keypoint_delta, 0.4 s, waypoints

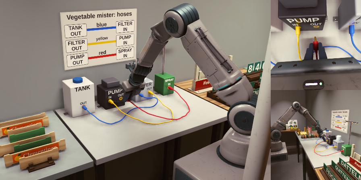R -31 567 1311, -29 87 41, 81 0 58, 14. Camera 1490, 1 37 93, 100 -1 0

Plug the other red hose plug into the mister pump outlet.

R492518509517499514497499497
